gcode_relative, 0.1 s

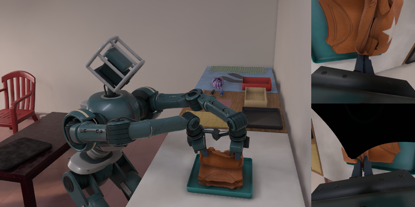R 466 105 116, 4 51 -86, 51 -75 -42, 7. L 591 160 111, -13 39 -91, -28 86 42, 4. Base. Camera 1151 -1068 781, -60 74 -31, 78 62 -3

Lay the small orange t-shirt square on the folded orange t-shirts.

T1 G91 G1 X1.5 Y-3.3 Z-4.0 A0.8 B0.4 C0.0 S5.1
T2 G91 G1 X0.9 Y-3.6 Z-3.2 A0.5 B0.3 C0.0 S0.0
